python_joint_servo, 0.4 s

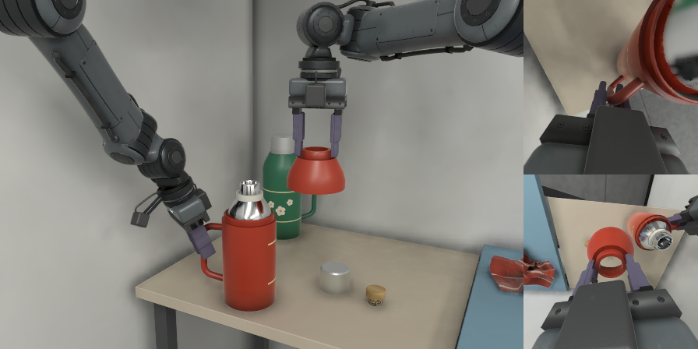R joints -29 6 -29 121 -74 -100 -69, 133 -52 312, 0 0 -100, 14 99 0, 52. L joints -35 9 -8 87 -19 -31 -31, 167 164 99, 24 -30 -92, -82 -58 -3, 18. Torso joints 742. Base. Camera -706 -38 475, 96 10 -24, 10 -100 0
right.servo_j([-0.504, 0.098, -0.509, 2.106, -1.299, -1.740, -1.213])
right.gripper.move(0.052)
left.servo_j([-0.619, 0.150, -0.141, 1.514, -0.335, -0.542, -0.532])
left.gripper.move(0.018)
torso.move(0.742)
base.move(0.000, 0.000, 0.000)

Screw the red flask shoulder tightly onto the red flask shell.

right.servo_j([-0.398, -0.052, -0.706, 1.999, -1.106, -1.892, -1.797])
right.gripper.move(0.046)
left.servo_j([-0.615, 0.149, -0.139, 1.510, -0.342, -0.545, -0.527])
left.gripper.move(0.012)
